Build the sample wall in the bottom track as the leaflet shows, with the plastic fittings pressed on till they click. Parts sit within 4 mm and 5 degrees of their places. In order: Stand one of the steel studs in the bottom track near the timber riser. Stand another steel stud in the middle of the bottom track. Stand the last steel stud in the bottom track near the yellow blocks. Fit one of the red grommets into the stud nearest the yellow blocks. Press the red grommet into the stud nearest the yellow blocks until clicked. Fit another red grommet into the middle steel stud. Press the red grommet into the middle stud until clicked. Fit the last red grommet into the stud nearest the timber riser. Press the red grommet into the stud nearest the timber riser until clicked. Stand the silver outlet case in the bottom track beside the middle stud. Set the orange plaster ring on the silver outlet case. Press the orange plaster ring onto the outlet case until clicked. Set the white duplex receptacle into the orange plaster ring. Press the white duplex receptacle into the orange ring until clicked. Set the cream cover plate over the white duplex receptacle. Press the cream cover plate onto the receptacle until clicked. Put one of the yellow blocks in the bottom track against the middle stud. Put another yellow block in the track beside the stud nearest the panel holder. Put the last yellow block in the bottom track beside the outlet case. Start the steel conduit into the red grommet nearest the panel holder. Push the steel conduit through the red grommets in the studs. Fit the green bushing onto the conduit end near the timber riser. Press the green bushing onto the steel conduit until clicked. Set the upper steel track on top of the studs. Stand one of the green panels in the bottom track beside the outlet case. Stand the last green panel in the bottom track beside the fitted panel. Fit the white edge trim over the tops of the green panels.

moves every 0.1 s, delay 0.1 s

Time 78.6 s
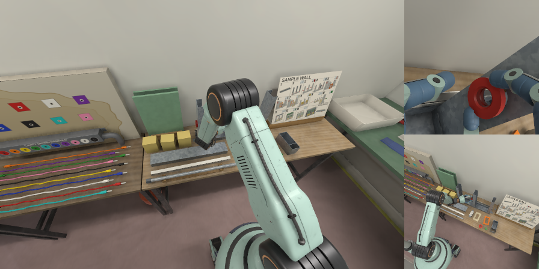C550 R533651410548526584588479457043t500471646i526515647m474514647e518555325 E488550

hold
R503501501500501499500i485497495
R505501502501501498500m515498495
R506501502
R505501501m516498495
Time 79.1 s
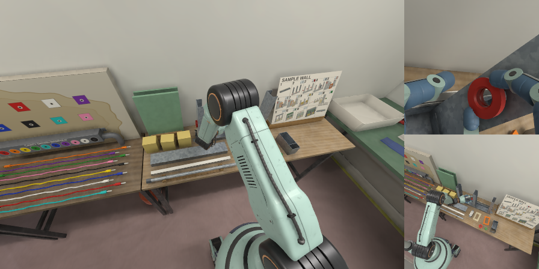C550 R535652410549525584587478456042t500471646i526514647m474514647e519557326 E488550

R504500500i485497495
R502500501
R501500501i484497494
R501501500
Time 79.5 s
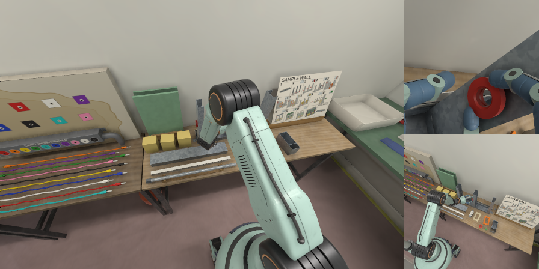C550 R536652411549525584587478456042t500471646i526514647m474514647e519557326 E488550

R502500500
Rm517498495
Ri484498495
hold
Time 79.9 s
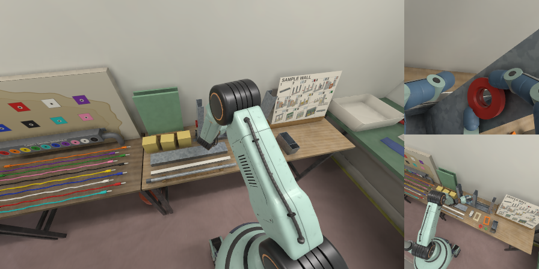C550 R537652411549525584587478456042t500471646i526514646m474514647e520557326 E488550

R501500500m518498494
hold
Ri483498495
hold
Rt500497500i486500495m516499494
R499500500
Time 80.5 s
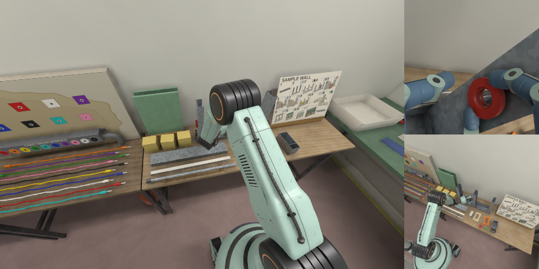C550 R537652411549525584587478456042t500471646i526514647m474515647e520557326 E488550

Rt500495500i488502495m513501495
R498500501i489502495m512502495
Rt500495500i492503496m509503496
R499500500i493502497m508503496
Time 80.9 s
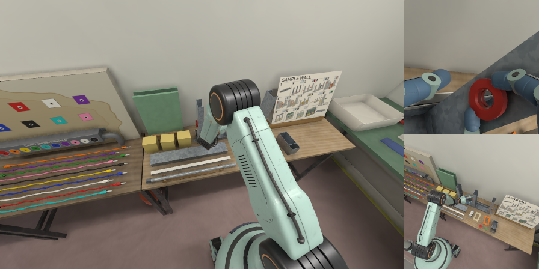C550 R536652411549525584587478456048t500466646i526518645m474517645e519557326 E488550

R499500500t500495500i496503498m505504497
R498500501i498502499m503504498
R498500501t500496500i500503500m500504500
R498500500t500497500i502503500m499503500
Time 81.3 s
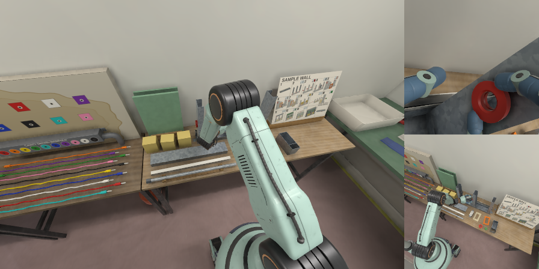C550 R536652411549525584587478456055t500461646i527520645m473520644e519557326 E488550

R498499497i503503501m498503501
R499498486i504502501m497503501
R500497473500500501500i506499501m494499501
R503497468503499507500i506498501m493498501
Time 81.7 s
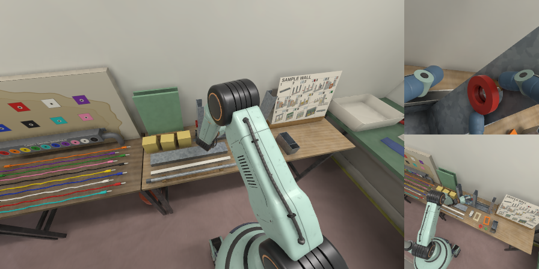C550 R535652405548525584587479456063t500459646i531523646m470523645e518554324 E488550

R507497471507497515500m495497501
R512500482512495526500m497499501
R516501493517493535500
R517502498519491539500
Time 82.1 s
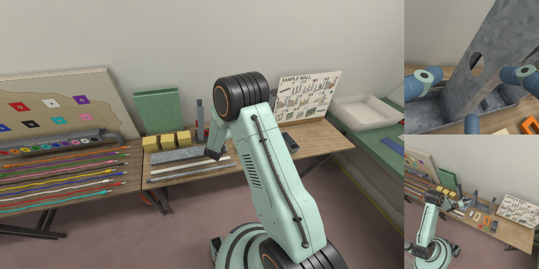C550 R539651397533524591591519462066t500459646i535521646m464521647e525550324 E488550

R517503499519490540500
R516503499519490540500
R515503500518491539500
R511502507515493532500
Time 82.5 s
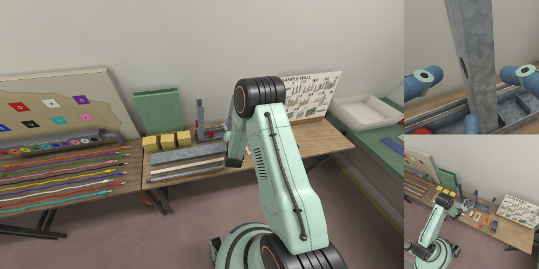C550 R546651397509508599566574487067t500459646i535521646m464521647e539559332 E488550

R505501515511495522500
R499501523506497512500
R494500527
R490500522
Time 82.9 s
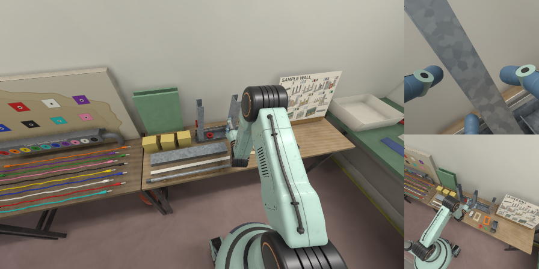C550 R546651406504499600550587499067t500459646i535521646m464521647e543565335 E488550

R487500513
R491500505
R497500501500500500500
hold
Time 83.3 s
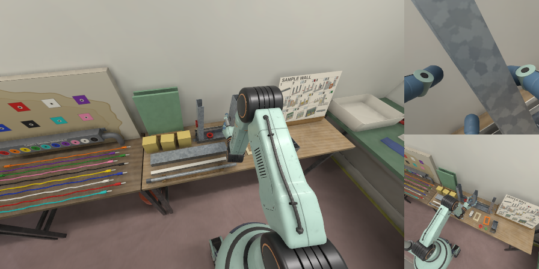C550 R542652409504499600550587499067t500459646i535521646m464521647e541566335 E488550

hold
Rt500512500i490494500m510494500
hold
Rt500512500i490494500m510494500
Rt500512500i503501500m511494500
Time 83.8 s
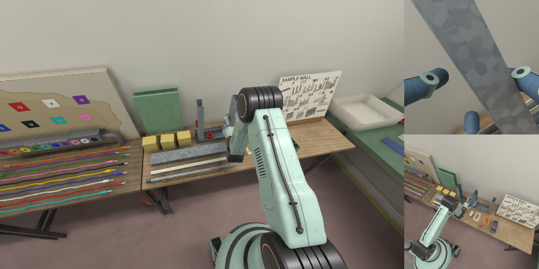C550 R542652409503499600550587499048t500469646i528517646m472516647e540566335 E488550

Rt500512500i506503500m510494500
Rt500503499i494496499m505497498
Rt500514493i472484489m520488489
Rt500506498i492495498m508495497
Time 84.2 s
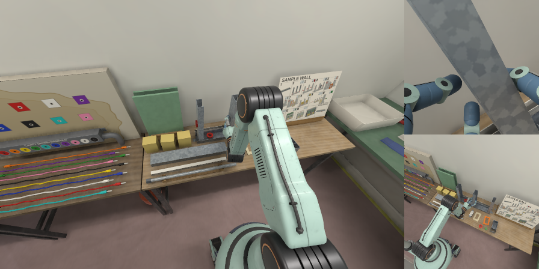C550 R542652409503499600550587499033t500479646i527516646m482511646e540566335 E488550

Rt500520491i481489489m523487486
Rt500530480i470483475m529484474
Rt500529477i465480469m531482467
R500500500t500526480i468482474m527484472
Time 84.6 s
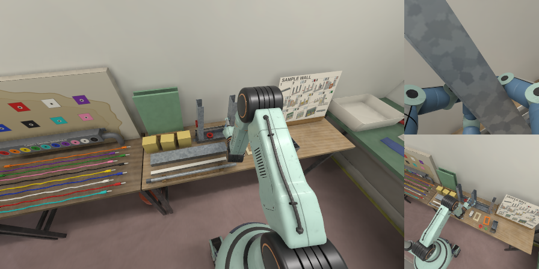C550 R542651409503499600550587499002t500492641i515508640m498502638e540566335 E488550

Rt500525482i472485480m526484474
Rt500525482
Rt500524483i474486482m524484476
Rt500520486i478489486m520486480
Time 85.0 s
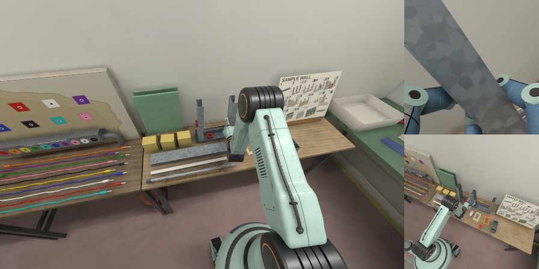C550 R542651410502499600550587500000t500494641i512506638m499503638e541566335 E488550

Rt500515490i484492492m515489487
Rt500512491i486493493m512490489
Rt500500497i496499500m498499499
Rt500483503i509506505m481509506
Rt500477505i513509506m475513508
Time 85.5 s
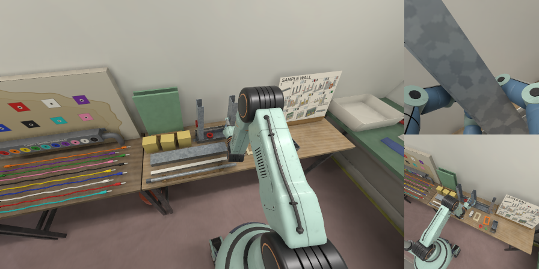C550 R542651410502499600550587499002t500491642i514507641m497502639e541566335 E488550

Rt500477505i513509505m477513507
Rt500482503i510507503m485509504
Rt500495501i504502501m495503501
Rt500501500i500500499
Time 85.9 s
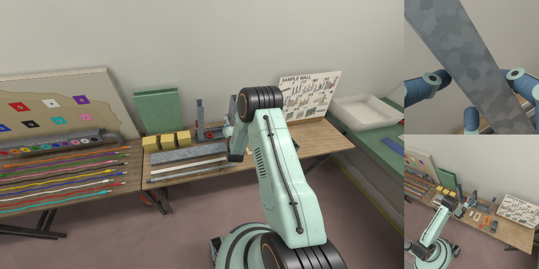C550 R542651410503499600550587499049t500466647i529517647m473515647e540566335 E488550

hold
Ri498499500
Ri499499500
hold
Rt500493500i505503500m495503500
hold
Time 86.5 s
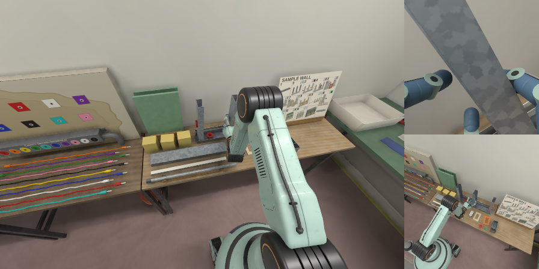C550 R542651410503499600550587499047t500468647i528516647m472516647e540566335 E488550

Rt500495500
hold
hold
hold
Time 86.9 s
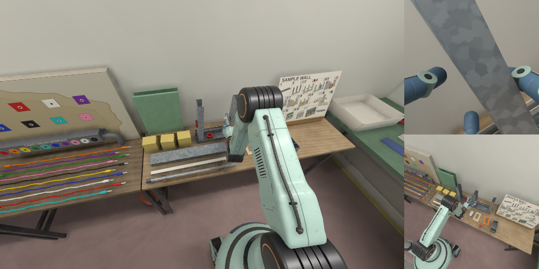C550 R542651410503499600550587499059t500462647i532519647m468518647e540566335 E488550

R504500499t500497500i503502500m497502500
R509500496
R512500487
R511500474
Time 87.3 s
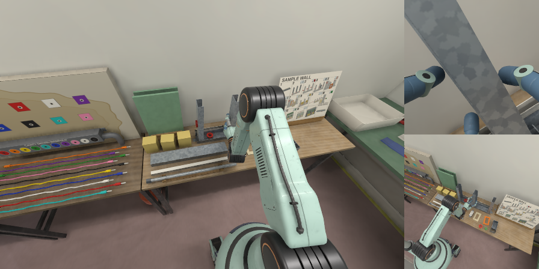C550 R545652407504499600550587499065t500460647i535520647m465520647e543565335 E488550

R507500470501499492500t500501500i499499500m501499500
R503500476502497478500
R501501484502495466500
R501501489503494458500m501500500
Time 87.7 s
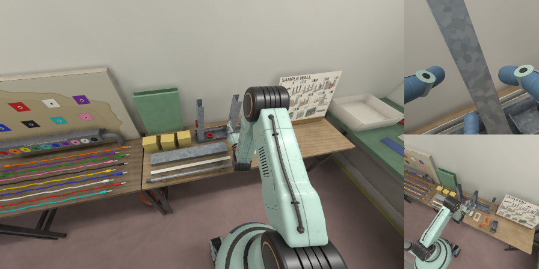C550 R547652397500498600567574501063t500460647i534520647m466519647e545566336 E488550

R500500491503493456500
R499500492503493457500
R499500493502494464500
R500500496502496475500
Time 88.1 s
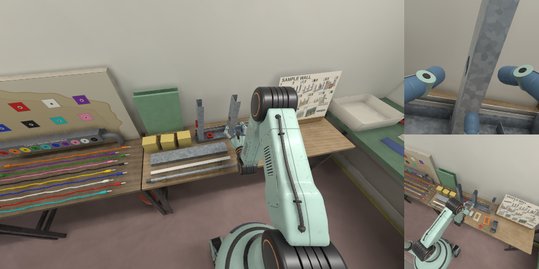C550 R547652393489498599598519511063t500460647i534520647m466520647e551566336 E488550

R500500498501497485500
R500500499500499494500
R500500499500500498500
R499500500
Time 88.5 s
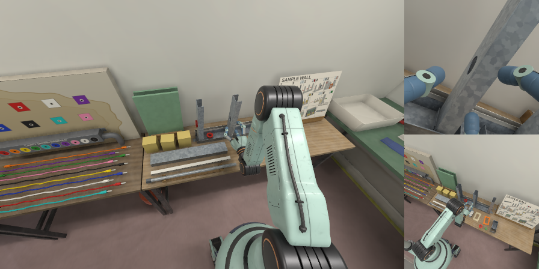C550 R547652392486499599599500514062t500460647i534520647m466520647e553565336 E488550

hold
hold
hold
hold
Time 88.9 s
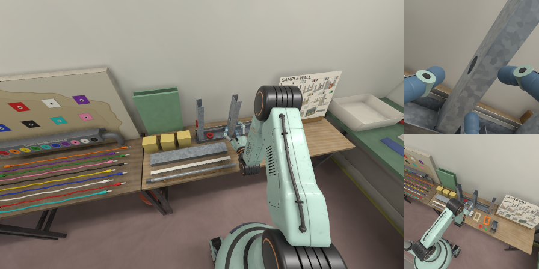C550 R546652392486499599599499514062t500460647i534520647m466520647e553565336 E488550

hold
hold
hold
hold
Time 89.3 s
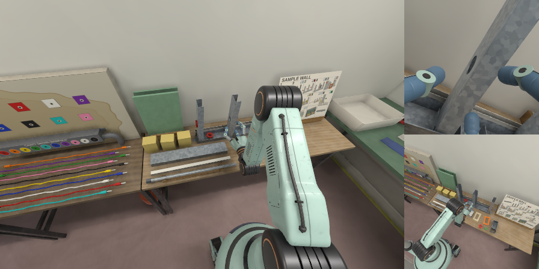C550 R546652392486499599599500514062t500460647i534520647m466520647e553565336 E488550

R496500499499498493500t500505499i494497499m506496499
R492501499498496484500t500518495i478487492m522487492
R487502498498493476500t500509498i490494497m510494497
R484502497498491470500t500498501i504502501m496502501
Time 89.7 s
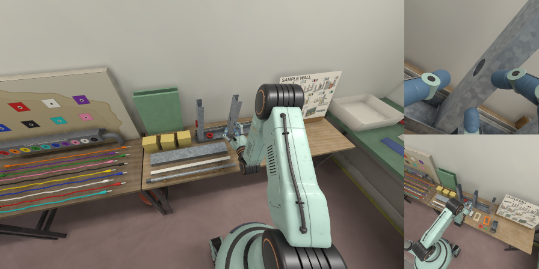C550 R544652392483504598597484518037t500471644i522513643m478513644e553563335 E488550

R483501496498489466500
R482502494499488464500t500494502i508505503
R482502493501486464500
R483501494501485465500
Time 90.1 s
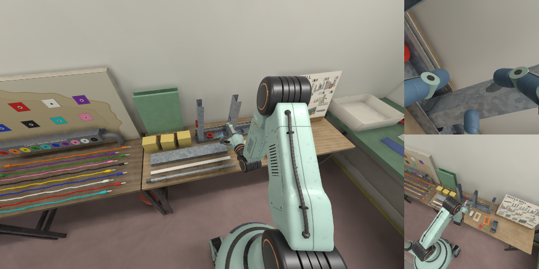C550 R536653390472518595573440532053t500465647i530517646m470517646e552556332 E488550

R483500493503483464500
R484501492504482465500
R485501493505482466500
R486500493506481466500
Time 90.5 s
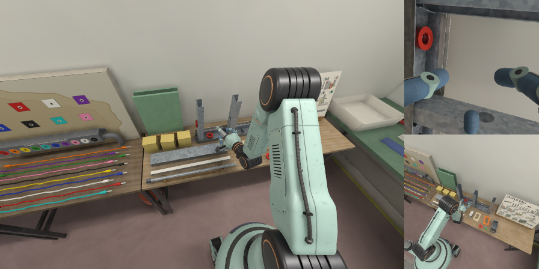C550 R529654387463531587523412541054t500465647i530518647m470517646e550549327 E488550

R487500493506480466500
R488501493507479467500
R489501493508478468500
R490501494509478469500
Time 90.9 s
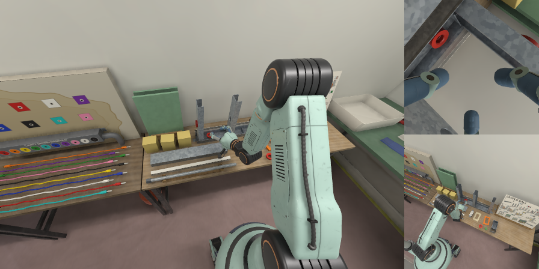C550 R523655383457543579466411530054t500465647i530518647m470517646e548542322 E488550

R491500494509477469500
R492501495510477470500
R494501496510477471500
R495501497510476471500
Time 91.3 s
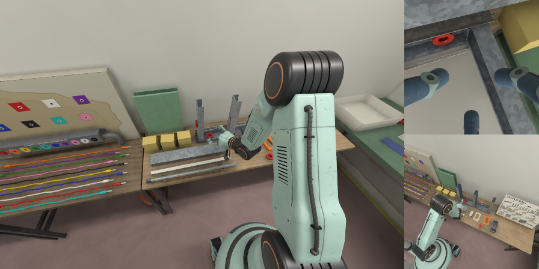C550 R519656381454555569421439495054t500465647i530518647m470517646e547536317 E488550

R495502497510475471500
R496502498511475472500
R497502500511475472500
R498503502511475473500
